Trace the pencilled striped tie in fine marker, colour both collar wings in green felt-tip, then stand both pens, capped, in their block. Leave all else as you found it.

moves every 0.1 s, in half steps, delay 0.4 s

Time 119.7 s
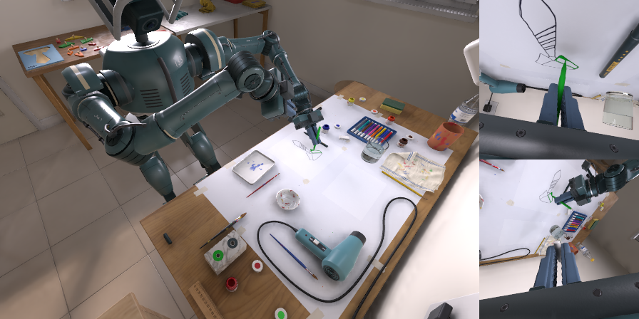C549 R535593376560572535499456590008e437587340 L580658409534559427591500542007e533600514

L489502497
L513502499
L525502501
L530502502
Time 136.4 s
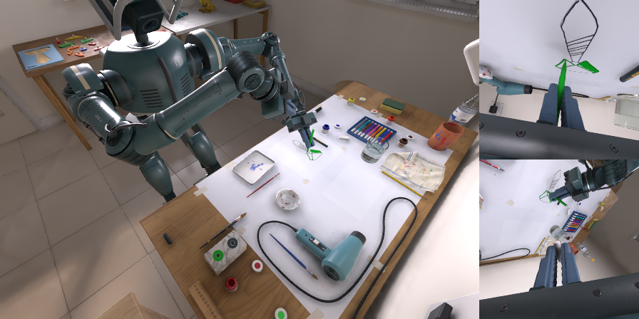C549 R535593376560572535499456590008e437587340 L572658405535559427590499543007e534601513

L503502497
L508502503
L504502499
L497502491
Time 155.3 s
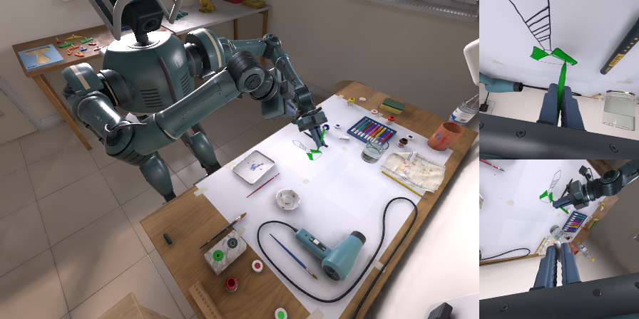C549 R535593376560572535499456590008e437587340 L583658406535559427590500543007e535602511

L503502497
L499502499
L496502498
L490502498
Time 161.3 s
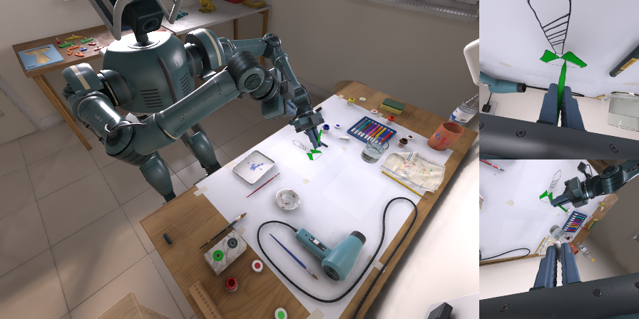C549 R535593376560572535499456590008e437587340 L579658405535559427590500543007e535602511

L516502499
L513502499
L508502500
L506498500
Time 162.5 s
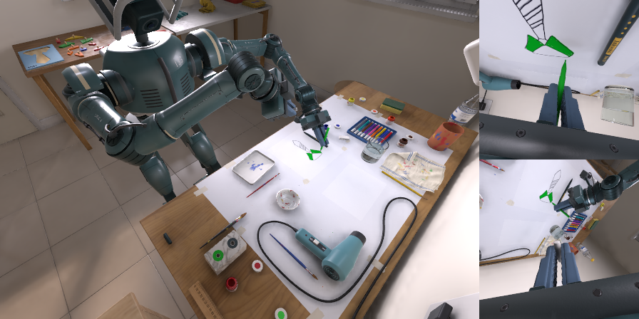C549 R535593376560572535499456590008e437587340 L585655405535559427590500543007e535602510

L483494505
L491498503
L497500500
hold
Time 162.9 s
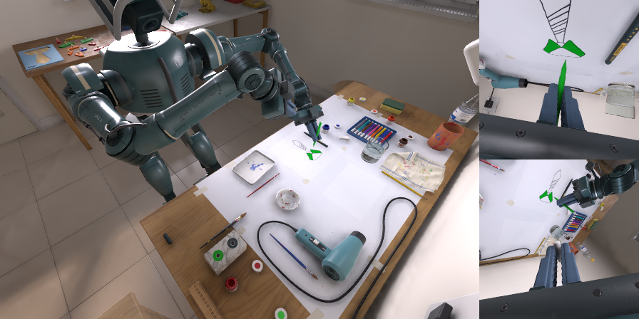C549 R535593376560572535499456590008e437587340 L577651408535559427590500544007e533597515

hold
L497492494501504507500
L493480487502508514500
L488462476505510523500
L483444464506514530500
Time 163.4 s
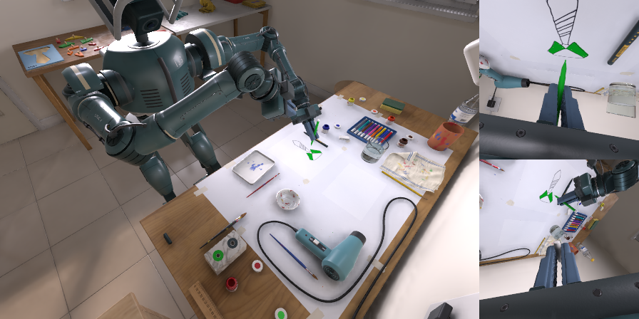C549 R535593376560572535499456590008e437587340 L575651409535559427590500543007e532596516

L477428453506516533500
L474420450505516531500
L473416448505516531500
L474414450506516533500e535504423
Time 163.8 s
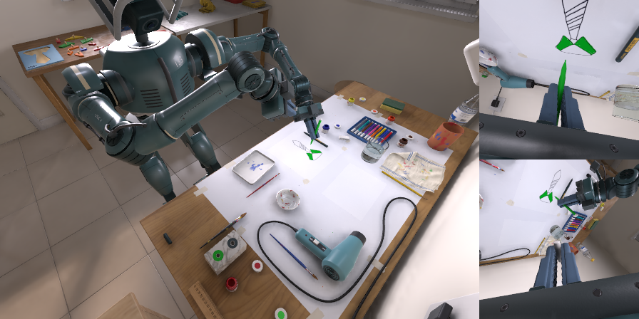C549 R535593376560572535499456590008e437587340 L574647406526563427591508540007e533597514

L474416450506514533500
L476414448506514530500
L476416448506516530500
L474412450506516533500
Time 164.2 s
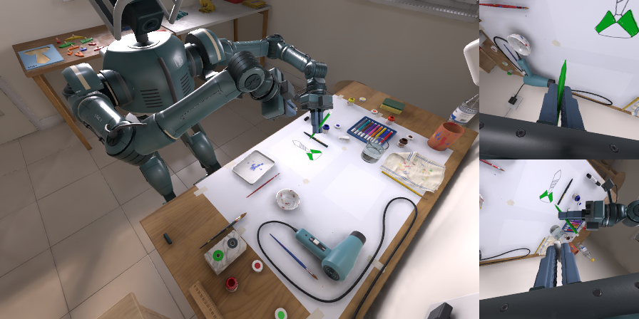C549 R535593376560572535499456590008e437587340 L569630395501569428591529529007e539601503

L476414451508514531500
L476414451506514530500
L476420454505514531500
L477426458506514533500
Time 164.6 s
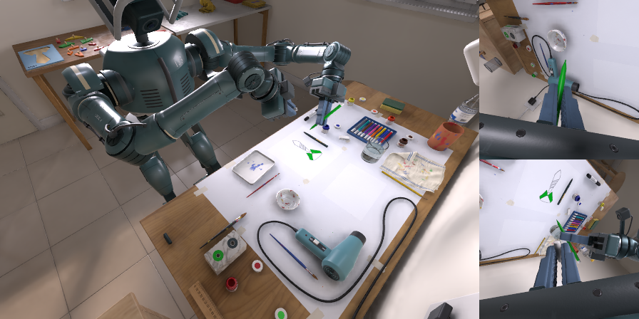C549 R535593376560572535499456590008e437587340 L563611384476570432584550521007e546599483

L478434463506512530500
L478446468505512526500
L475474485502508517500
L475500499503502509500
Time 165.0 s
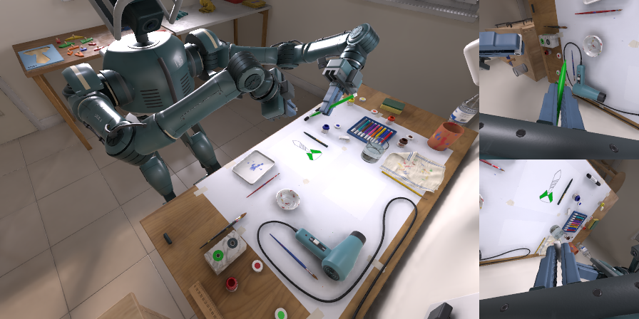C549 R535593376560572535499456590008e437587340 L558592373452564440572568515007e546591461

L481512507e511516526
L487510507
L491506503
hold
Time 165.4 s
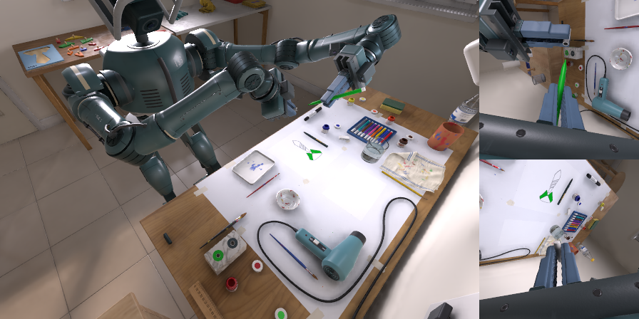C549 R535593376560572535499456590008e437587340 L552581367436555447559580512007e542584446

hold
hold
L497504500
L492510500
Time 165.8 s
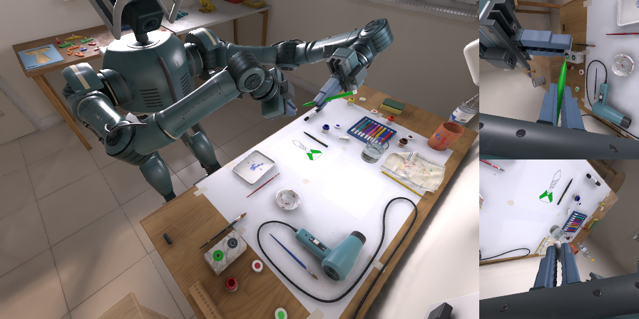C549 R535593376560572535499456590008e437587340 L549583368435555447558581512007e544587450

L484514501
L482514504
L480514508
L479516509
L479514507
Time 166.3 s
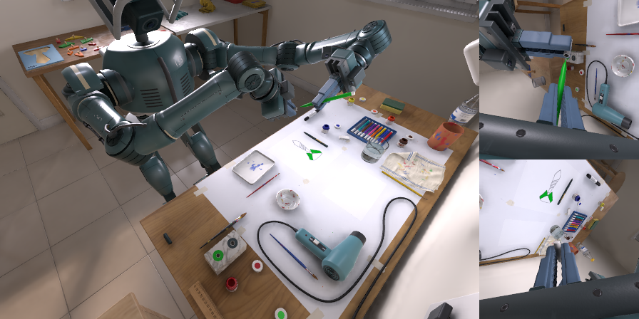C549 R535593376560572535499456590008e437587340 L548584367435555447558581512007e544588451

L479514507
L483512505500502500500
L483512505
L484510504
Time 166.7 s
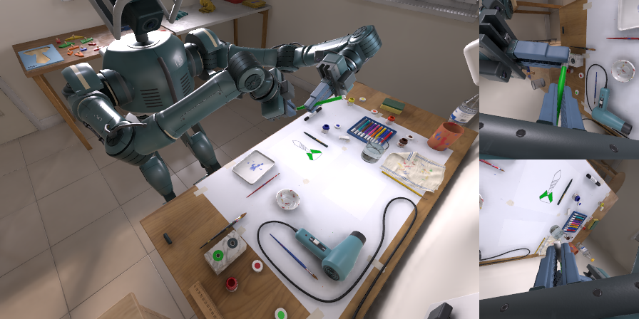C549 R535593376560572535499456590008e437587340 L544587369435555447558581512007e545592455

L484510504
hold
hold
hold
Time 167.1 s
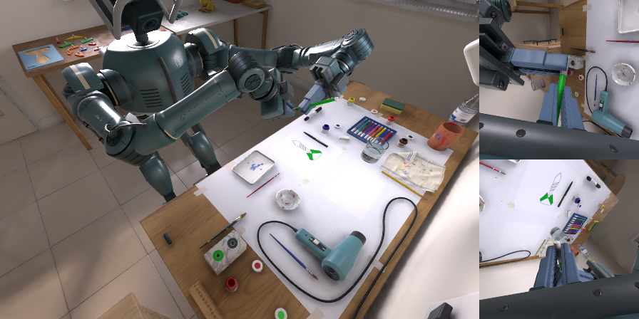C549 R535594377558573536499456590008e437587340 L541589370436554446558581512007e546594458

L497502497
L506496494
L509494495
L509494497
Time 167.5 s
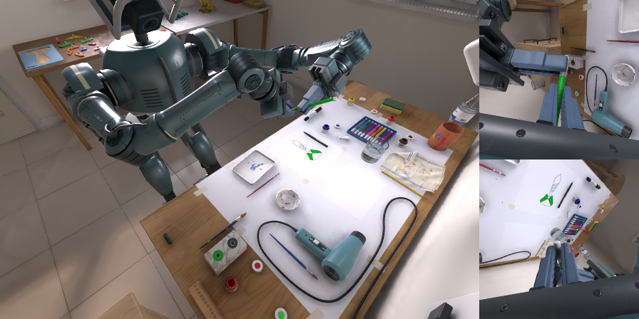C549 R534594377558573536500456590008e437587340 L541589370436554445558581512007e546595459

L507496499
hold
hold
hold
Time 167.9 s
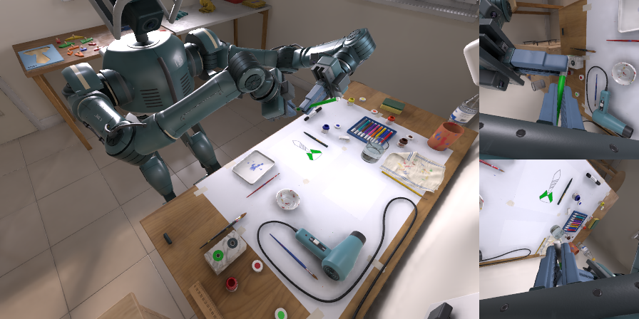C549 R536593376560572535500456590008e437587340 L542588369435555447558580512007e546593457

L501500501
R497502503499496499516 L497502503
hold
hold
hold
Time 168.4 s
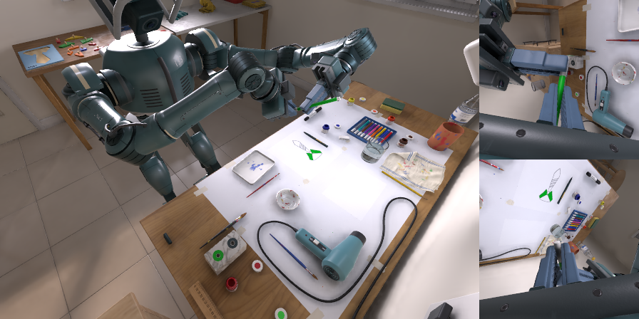C549 R536593376560572535500456590008e437587340 L542588369435555447558580512007e546593456

L500500500499498501500
R500500500500504494500 L503502500498494510500
R500500500500508486500 L506504503499492520500
R501502499499510479500 L507506504501488527500
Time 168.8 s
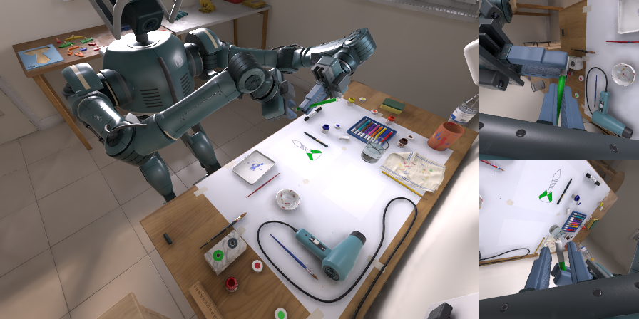C549 R536593376560571536499456590024e437587340 L542589369435555447558581512007e546593456

R504500499499512476500 L507508504501486530500
R504500499501514475500 L504510504501484533500
R503500500501512475500 L504510504499484534500
R503500500501512475500 L504508504499484534500
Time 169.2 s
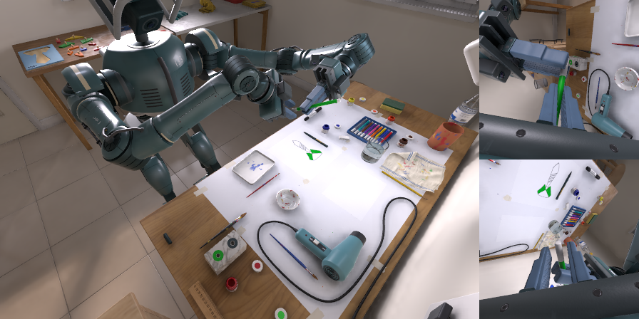C549 R536593376566567533499456590024e435589338 L542589370432548444549586514007e546596458

R503500500499512476500 L506508506501484533500e499524537
R501500499499512476500 L503510506501486533500
R503500497501514475500 L501510504499486534500
R504500499501514475500 L501510504499484534500
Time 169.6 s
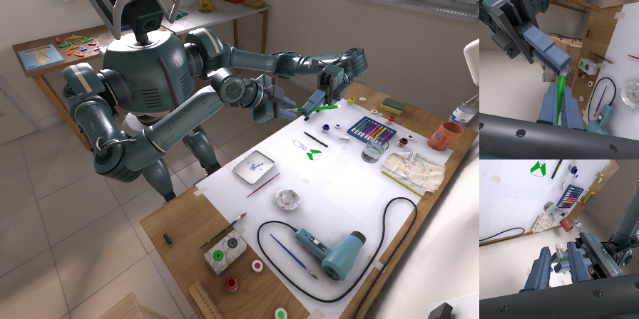C549 R536593376581553527499456590024e430595333 L544591371430531436524595518007e546603464

R504500499499512476500 L501510504499484531500e488542531
R501498499499510479500 L500508506499486528500e487544524
R501498499502508482500 L500508503499490523500e487538518
R501500499500506489500 L500504503500494514500e493522510
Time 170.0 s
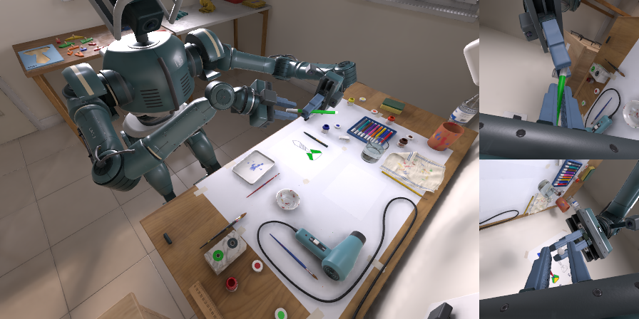C549 R537593376591536518499457590024e426601331 L544593372432513427498598520007e545609472

hold
R500500500500500500500
R500500500500500500476
R501500499500500500500
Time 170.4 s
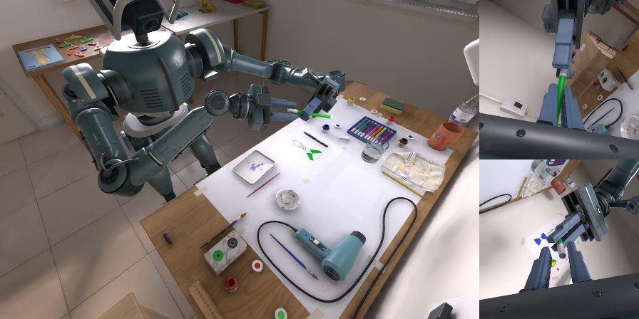C549 R538593376597522512498456590024e425610332 L544595373438500421477596518007e543617478

hold
hold
hold
hold
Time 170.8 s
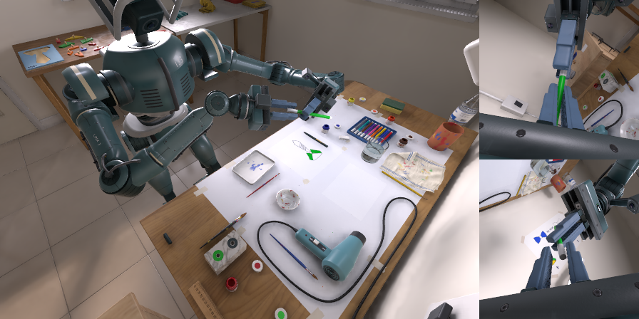C549 R538593376597521512499456590017e425611333 L544595373439500421476595518007e542618478

hold
hold
L499500501500504500523
hold
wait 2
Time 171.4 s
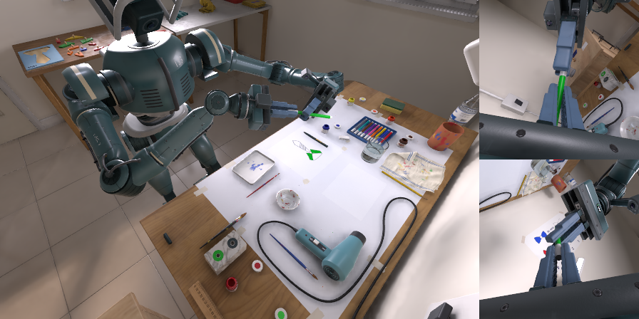C549 R538593376597521511499457590008e426611333 L544595372440500420477596518007e542618479

hold
hold
L503498506499500501510
L512498516e494512503
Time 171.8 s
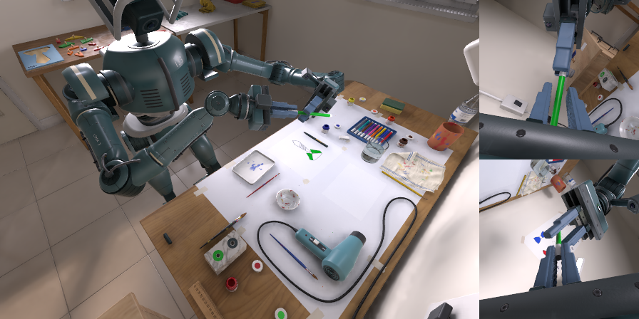C549 R538593376597521512499456590008e425611333 L544595373439501421477596519027e542618478

L522504529501500499500e494512508
L530512540
R496502496500502506500 L533522546506502492500
R492504488501502513500 L530534546513506482500
